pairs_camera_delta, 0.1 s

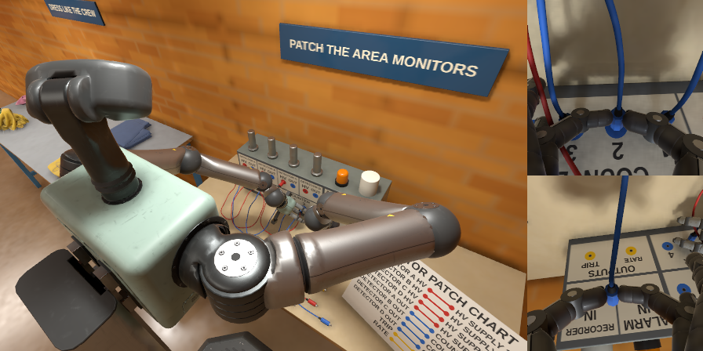R 243 181 1055, 38 24 89, -80 -39 44, 8, tips 0 -17 129, 23 78 145, 0 10 131, -23 77 145. L 124 148 1314, 36 28 89, -77 -45 45, 8, tips 0 16 130, 23 -77 145, 0 -10 132, -23 -77 146. Base. Camera 1071, -9 -73 -68

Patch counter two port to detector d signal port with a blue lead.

R: position x=+0 y=+0 z=+0 grip=-8 thumb thumb_x=+0 thumb_y=+9 thumb_z=-6 index index_x=+0 index_y=+0 index_z=+0 middle middle_x=+0 middle_y=-12 middle_z=-7 ring ring_x=+0 ring_y=+0 ring_z=+0 | L: position x=+4 y=-5 z=+3 rotation rx=+0.0 ry=+1.0 rz=+0.4 grip=-8 thumb thumb_x=+0 thumb_y=-14 thumb_z=-8 index index_x=+0 index_y=+0 index_z=+0 middle middle_x=+0 middle_y=+21 middle_z=-14 ring ring_x=+0 ring_y=-1 ring_z=-1 | base forward=+0 left=+0 turn_left=+0.0
